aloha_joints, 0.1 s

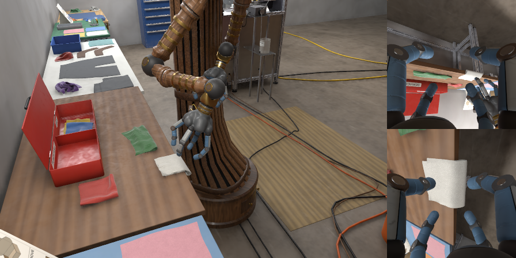R joints -28 -43 56 123 8 -106 -24, 139 -650 915, -32 -35 -88, 94 -2 -33, 90, tips 0 -55 179, 55 0 179, 0 55 179, -55 0 179. L joints -32 -20 -45 126 4 -80 -76, 56 -262 959, -13 -58 -81, 81 41 -42, 99, tips 0 60 179, 59 0 179, 0 -59 179, -60 0 179. Torso joints 531. Base. Camera 654 -1505 1599, -42 75 -51, 88 47 -3
[-0.550, -0.343, -0.782, 2.196, 0.078, -1.396, -1.330, 0.51, 0.000, 0.060, 0.179, 0.059, 0.000, 0.179, 0.000, -0.059, 0.179, -0.060, 0.000, 0.179, -0.484, -0.757, 0.981, 2.146, 0.143, -1.843, -0.417, 0.46, 0.000, -0.055, 0.179, 0.055, 0.000, 0.179, 0.000, 0.055, 0.179, -0.055, 0.000, 0.179, 0.531, 0.000, 0.000, 0.000]

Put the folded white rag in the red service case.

[-0.550, -0.344, -0.782, 2.196, 0.078, -1.396, -1.330, 0.51, 0.000, 0.060, 0.179, 0.060, 0.000, 0.179, 0.000, -0.060, 0.179, -0.060, 0.000, 0.179, -0.551, -0.739, 0.905, 2.096, -0.008, -1.894, -0.342, 0.48, 0.000, -0.058, 0.179, 0.058, 0.000, 0.179, 0.000, 0.058, 0.179, -0.058, 0.000, 0.179, 0.531, 0.000, 0.000, 0.000]
